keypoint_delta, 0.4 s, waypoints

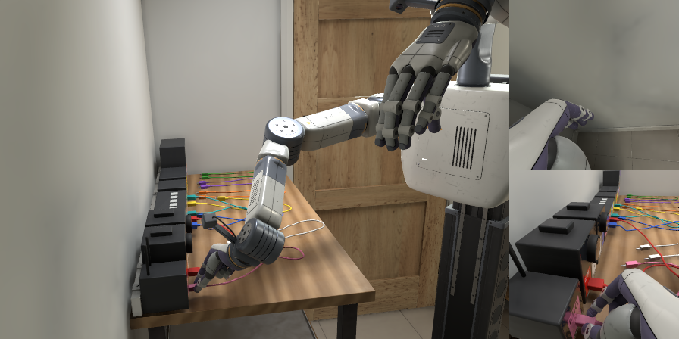R -136 510 827, -61 79 -5, -8 0 100, 1, tips 14 36 125, 16 57 126, 6 45 62, -10 43 56, -22 42 51. L 202 117 547, 0 100 0, 77 0 64, 96, tips 15 12 123, 21 -106 124, 4 -106 125, -13 -107 122, -28 -104 102. Base. Camera 551, -1 29 96, 100 2 0

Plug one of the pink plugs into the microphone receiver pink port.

R496503501499500504499500495t508530487i505472486m500500500r500499500l501500500 L497501500500500499500500499 B500500500
